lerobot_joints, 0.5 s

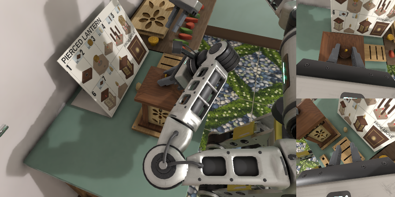R joints 78 75 -65 109 -71 66 -27, 460 -248 236, 34 56 -75, 86 -51 0, 26. L joints 80 20 -72 129 -135 107 82, 414 12 235, 69 -12 -71, -18 -98 0, 33. Torso joints 367. Base. Camera 310 463 746, 20 -56 -80, -95 -31 -2
{"right_j1.pos": 77.6, "right_j2.pos": 74.8, "right_j3.pos": -65.3, "right_j4.pos": 109.3, "right_j5.pos": -71.2, "right_j6.pos": 65.8, "right_j7.pos": -27.0, "right_grip.pos": 24, "left_j1.pos": 80.0, "left_j2.pos": 20.0, "left_j3.pos": -72.0, "left_j4.pos": 128.7, "left_j5.pos": -135.4, "left_j6.pos": 107.1, "left_j7.pos": 82.5, "left_grip.pos": 30, "t1.pos": 367.2, "forward.pos": 0.0, "left.pos": 0.0, "turn_left.pos": 0.0}

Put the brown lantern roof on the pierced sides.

{"right_j1.pos": 77.6, "right_j2.pos": 74.8, "right_j3.pos": -65.3, "right_j4.pos": 109.3, "right_j5.pos": -71.2, "right_j6.pos": 65.7, "right_j7.pos": -27.0, "right_grip.pos": 24, "left_j1.pos": 80.6, "left_j2.pos": 20.1, "left_j3.pos": -73.3, "left_j4.pos": 129.1, "left_j5.pos": -135.3, "left_j6.pos": 106.5, "left_j7.pos": 83.8, "left_grip.pos": 21, "t1.pos": 367.4, "forward.pos": -0.1, "left.pos": 0.0, "turn_left.pos": 0.0}
